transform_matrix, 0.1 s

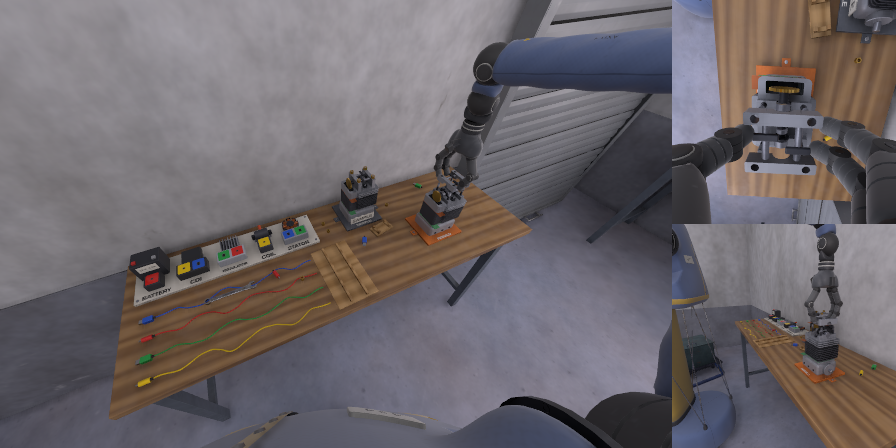R 825 -465 250, -1 -1 -100, 94 34 -1, 67, tips 0 -45 176, 15 48 178, -15 40 178. Base. Head -4 47. Camera 137 -12 799, 67 -4 -74, -6 -100 0
matrix: -0.343 0.939 -0.009 0.825 0.939 0.343 -0.012 -0.465 -0.008 -0.013 -1.000 0.250; gripper: 0.067; thumb: 0.000 -0.045 0.176; index: 0.015 0.048 0.178; middle: -0.015 0.040 0.178
base: 0.000 0.000 0.000
head: -0.063 0.829

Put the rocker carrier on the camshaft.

matrix: -0.344 0.939 -0.008 0.826 0.939 0.343 -0.011 -0.464 -0.008 -0.011 -1.000 0.245; gripper: 0.052; thumb: 0.000 -0.030 0.174; index: 0.015 0.035 0.177; middle: -0.015 0.028 0.176
head: -0.060 0.828
